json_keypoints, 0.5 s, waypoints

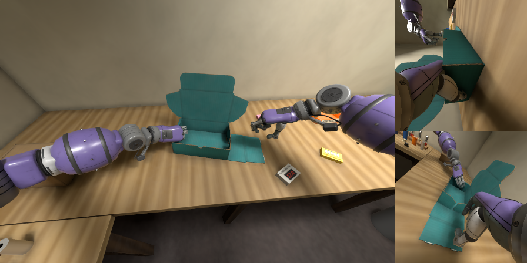R 511 -250 93, 5 15 -99, 31 94 16, 21, tips 16 20 113, 17 69 106, 6 44 73, -10 41 65. L 578 86 30, 77 -11 -62, 8 99 -8, 5, tips 14 -36 125, 20 -55 125, 4 -57 126, -12 -59 122. Base. Head 0 46. Camera 162 0 475, 69 0 -72, 0 -100 0
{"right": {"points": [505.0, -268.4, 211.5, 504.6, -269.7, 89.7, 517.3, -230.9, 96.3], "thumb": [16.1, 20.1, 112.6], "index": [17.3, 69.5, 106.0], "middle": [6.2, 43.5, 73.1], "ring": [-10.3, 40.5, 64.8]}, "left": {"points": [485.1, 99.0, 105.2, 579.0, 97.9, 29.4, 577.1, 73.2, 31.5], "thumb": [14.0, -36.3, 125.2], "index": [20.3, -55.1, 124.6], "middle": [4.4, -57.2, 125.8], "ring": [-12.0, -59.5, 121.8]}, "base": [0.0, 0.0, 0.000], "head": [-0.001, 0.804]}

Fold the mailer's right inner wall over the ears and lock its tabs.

{"right": {"points": [504.4, -288.9, 173.2, 503.4, -291.2, 51.0, 517.9, -248.1, 58.8], "thumb": [16.3, 18.5, 106.0], "index": [15.8, 75.7, 107.4], "middle": [6.1, 43.5, 74.9], "ring": [-10.3, 40.5, 66.1]}, "left": {"points": [485.3, 100.4, 93.8, 581.9, 97.4, 21.8, 580.4, 77.5, 23.5], "thumb": [16.1, -53.8, 118.7], "index": [20.0, -47.9, 121.8], "middle": [3.9, -51.4, 123.0], "ring": [-11.8, -56.7, 120.8]}, "head": [0.000, 0.804]}
